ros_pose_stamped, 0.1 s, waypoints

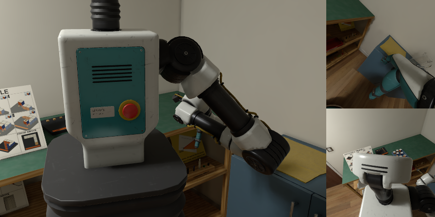R 279 -389 134, 3 2 -100, 54 -84 0, 96, tips 15 -12 123, 23 106 124, 6 106 125, -10 40 66, -21 39 60. Base. Camera -756 64 639, 91 -25 -32, -26 -97 1
pose: {position: {x: 0.2793, y: -0.3887, z: 0.1335}, orientation: {x: -0.960, y: -0.280, z: -0.018, w: 0.003}}
gripper: {position: 0.0960}
thumb: {thumb_x: 0.0150, thumb_y: -0.0123, thumb_z: 0.1230}
index: {index_x: 0.0232, index_y: 0.1055, index_z: 0.1243}
middle: {middle_x: 0.0061, middle_y: 0.1063, middle_z: 0.1253}
ring: {ring_x: -0.0102, ring_y: 0.0398, ring_z: 0.0662}
little: {little_x: -0.0211, little_y: 0.0389, little_z: 0.0601}
base: {forward: 0.0000, left: 0.0000, turn_left: 0.000}

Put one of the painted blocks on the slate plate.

pose: {position: {x: 0.2781, y: -0.3864, z: 0.1350}, orientation: {x: -0.960, y: -0.280, z: -0.018, w: 0.002}}
thumb: {thumb_x: 0.0149, thumb_y: -0.0120, thumb_z: 0.1231}
index: {index_x: 0.0226, index_y: 0.1056, index_z: 0.1243}
middle: {middle_x: 0.0054, middle_y: 0.1063, middle_z: 0.1253}
ring: {ring_x: -0.0103, ring_y: 0.0401, ring_z: 0.0661}
little: {little_x: -0.0215, little_y: 0.0391, little_z: 0.0607}
base: {forward: 0.0074, left: -0.0104, turn_left: 0.037}
